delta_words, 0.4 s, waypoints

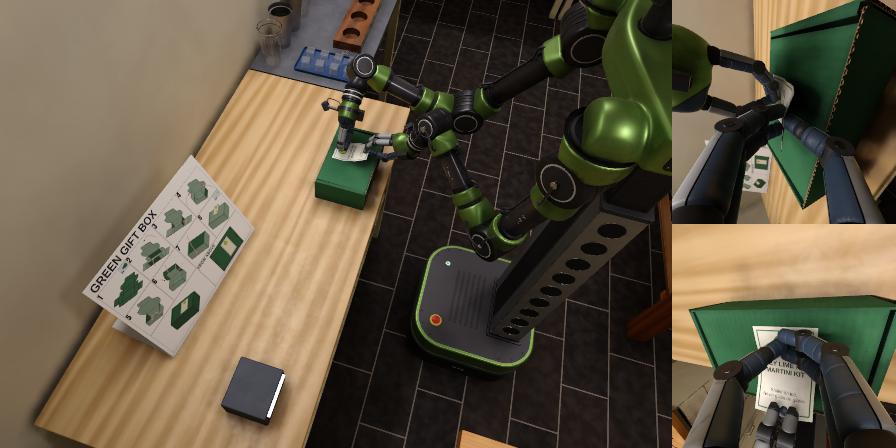R 51 1132 978, -13 95 -29, 27 31 91, 0, tips 0 -6 144, 12 2 145, -12 2 144. L 134 1114 950, -84 47 27, 45 88 -15, 0, tips 0 6 145, 12 -6 146, -12 -6 146. Base. Camera 2089, 2 85 52, 100 -3 0

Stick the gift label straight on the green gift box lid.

R down 5 near 1 tipaway 0 open 1t500501500i500500501m500502501 L left 3 up 4 tipaway 0 open 3t500504500i500496500m500496501 B500499500
